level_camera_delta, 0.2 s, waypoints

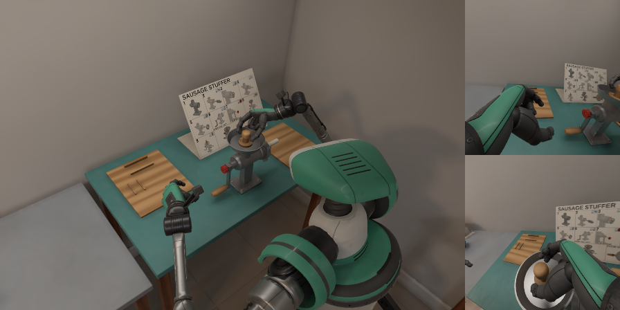R 86 796 1005, -52 66 -53, -68 5 73, 53, tips 15 12 124, 24 81 126, 6 81 125, -10 40 66, -21 39 59. L -104 846 761, 40 62 67, 75 20 -63, 31, tips 15 -15 124, 15 -78 125, 6 -44 74, -10 -40 66, -21 -39 59. Base. Camera 1070, 3 67 74, 100 -4 0

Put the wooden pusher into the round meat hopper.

R505488505500500500499t500500500i500500500m500500500r500501500l501500500 L500500500500500500501t500500500i500500500m500500500r500500499l500500500 B500500500
